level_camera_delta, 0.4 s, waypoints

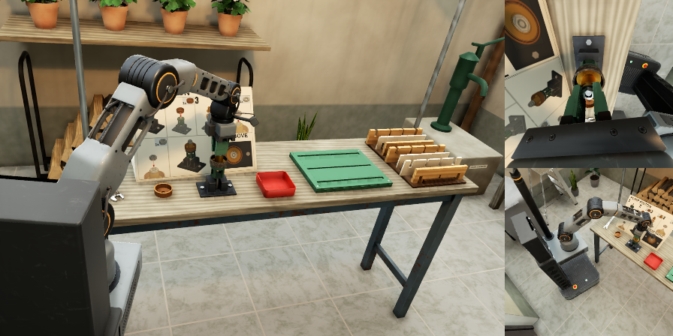R -25 624 1111, 0 100 0, 46 1 -89, 16. Base. Camera 778, 7 52 85, 99 -12 0

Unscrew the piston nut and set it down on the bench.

R502500500499454499515 B500500500
